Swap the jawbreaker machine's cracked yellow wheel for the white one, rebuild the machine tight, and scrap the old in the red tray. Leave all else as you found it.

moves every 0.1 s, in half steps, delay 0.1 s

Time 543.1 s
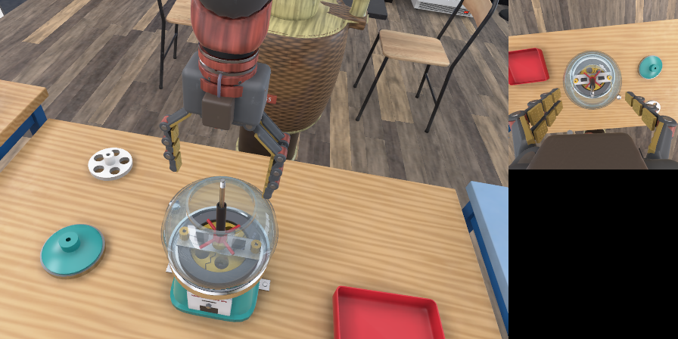C547 R498605339500600500402500520126e518486428

R500548502
R499526504498500500474
R499508504
R499500504
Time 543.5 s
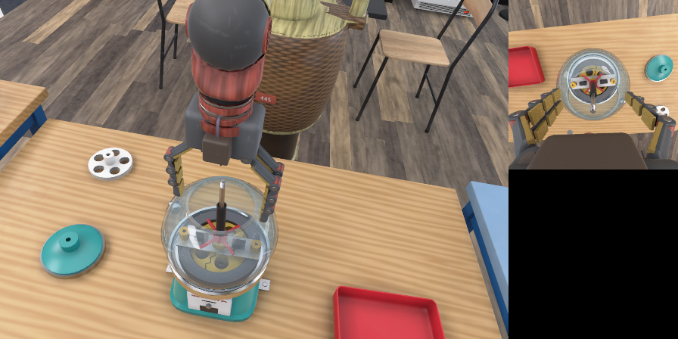C547 R498615339500600500402500520121e517489426

hold
hold
hold
hold
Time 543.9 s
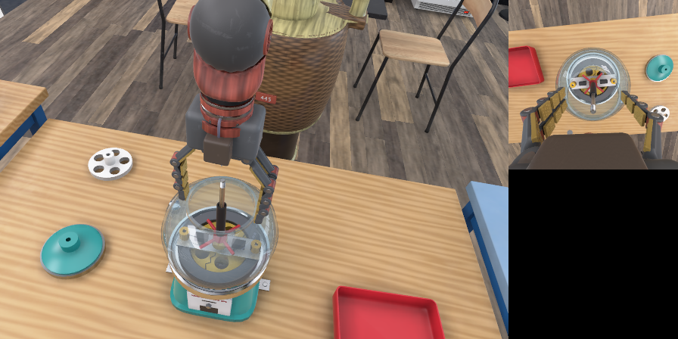C547 R499615339500600500402500520111e517489426

hold
hold
hold
R499498502
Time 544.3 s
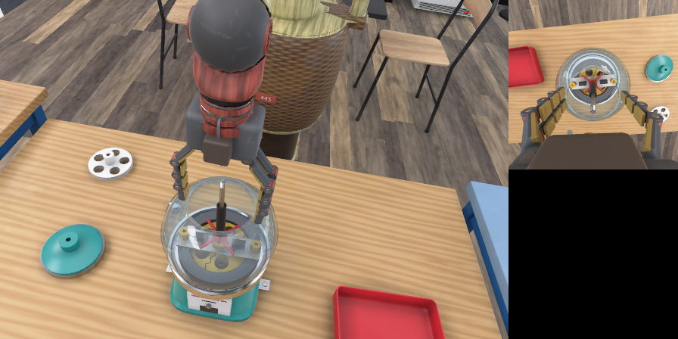C547 R498614339500600500402500520110e517489426

hold
R497500503
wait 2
R499488502
R499472502
R499442502
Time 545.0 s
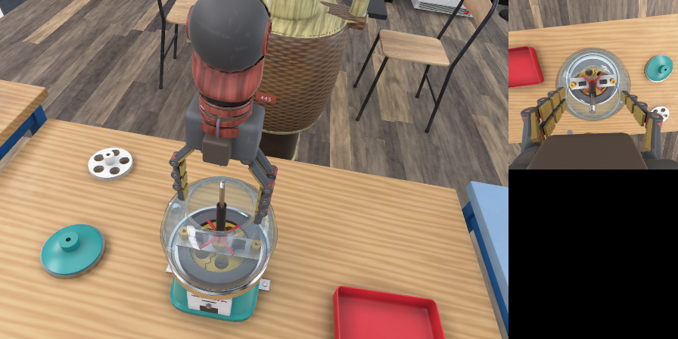C547 R498614338500600500402500520110e517488427

R499412504
R499382504
R499366504
R498356500
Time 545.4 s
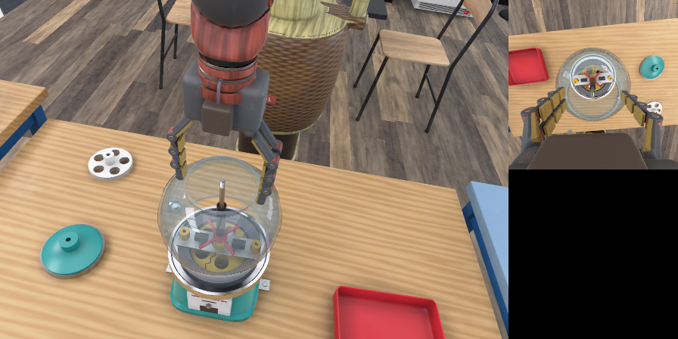C547 R498595339500600499402500520110e519479434

R499360502
R499372502
R501388504
R516414508
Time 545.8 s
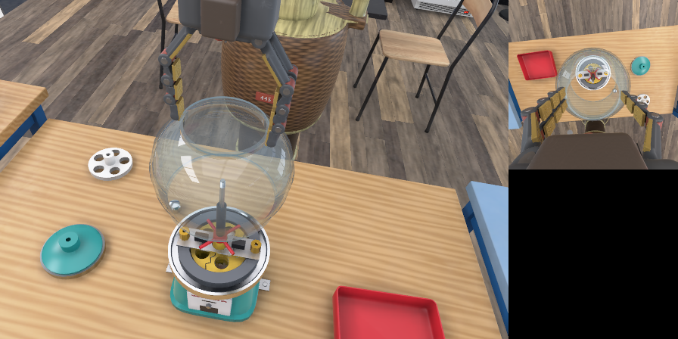C547 R498569339500600500402500520110e520472440

R535442516
R564470528
R587488537
R606514547
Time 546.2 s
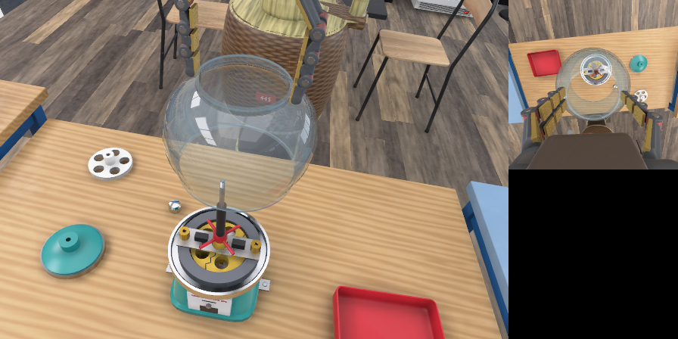C547 R508559342500600499402500520110e526467447

R612536547
R605564545
R594582539
R587592537
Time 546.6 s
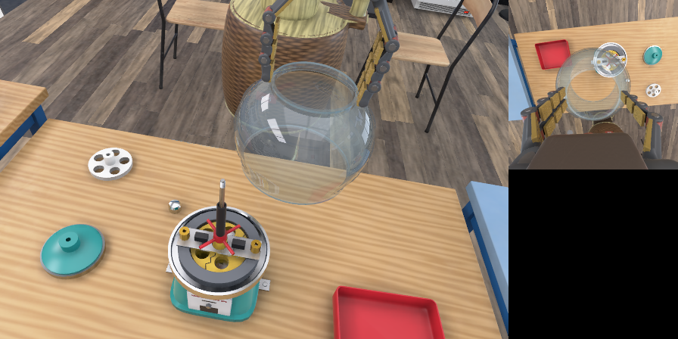C547 R531570352499600499402499520110e534465452

R587592537501500498500
R590592540
R590592540
R589592538
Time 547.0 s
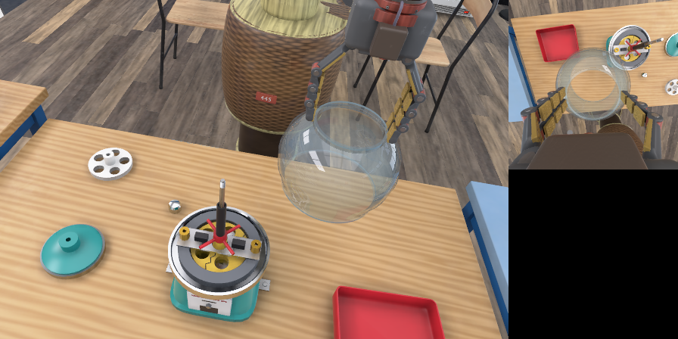C547 R550590359499600500402499520110e541468450

R587592539
R587594539
R587594537
R582592534
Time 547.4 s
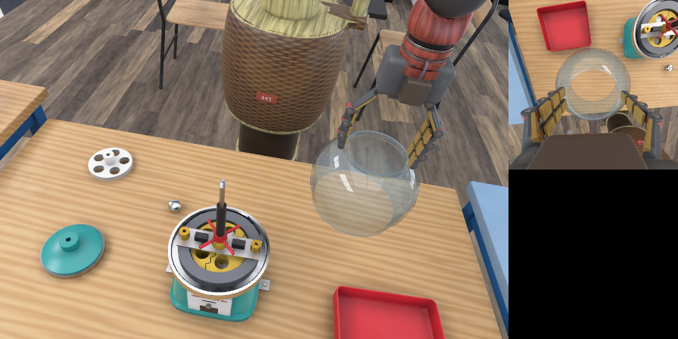C547 R569611367499600500402499520110e551475445

R573590532
R551590523
R526586514
R508568506
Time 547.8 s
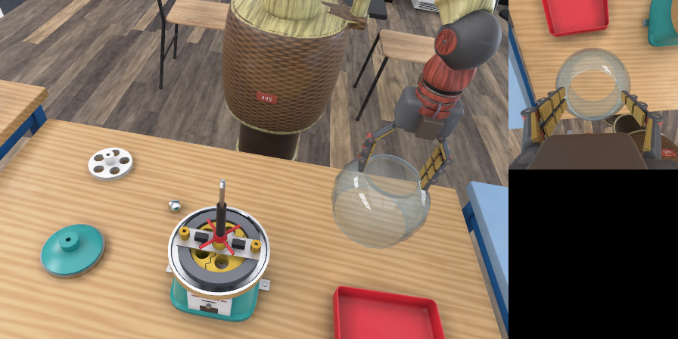C547 R582631373499600500402499520110e559485438

R499546502500500498500
R498528500
R499518502
R499506502
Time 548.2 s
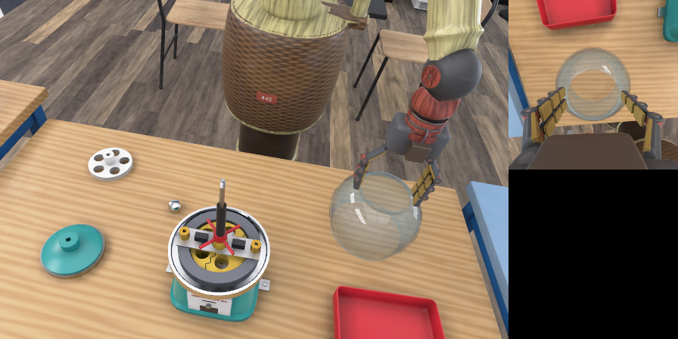C547 R583642373500600500402500520110e561490434

hold
hold
R498502500500500498516
hold
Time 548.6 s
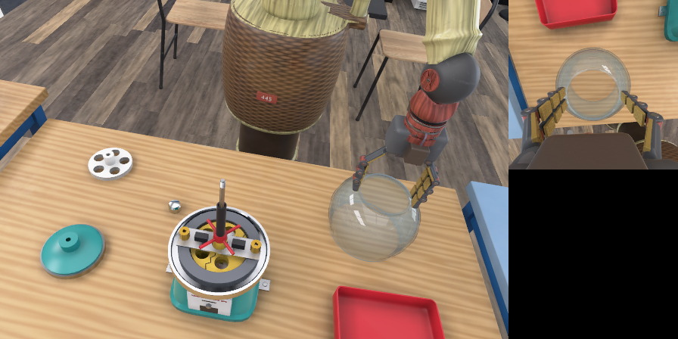C547 R583642373500600500402500520110e561490434

hold
R499502502
hold
hold
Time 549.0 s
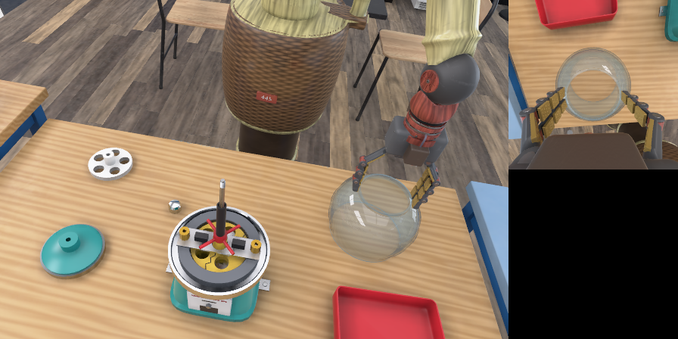C547 R583643372500600500402500520118e561490433

R499496504500500500500
hold
R499488502
R498476500
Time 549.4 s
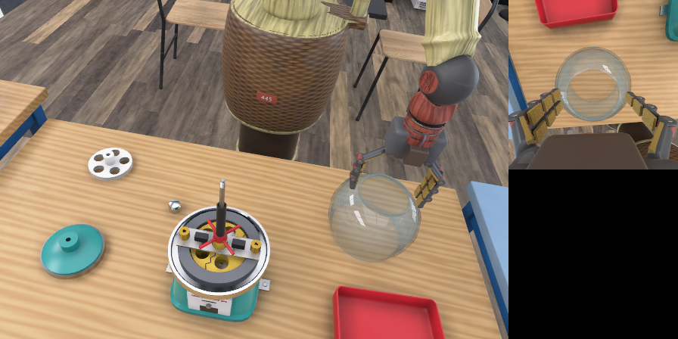C547 R583642373500600500402500520127e561490434

R494454499
R487430499
R467418490500504500460
R437422478500506500460
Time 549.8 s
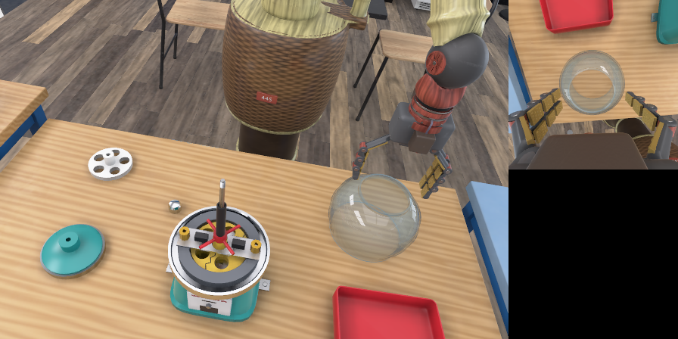C547 R580630371500600499402500521127e557483439

R410428468500508500460
R396428459500510500500
R389428457500510502500
R387428459500510502500
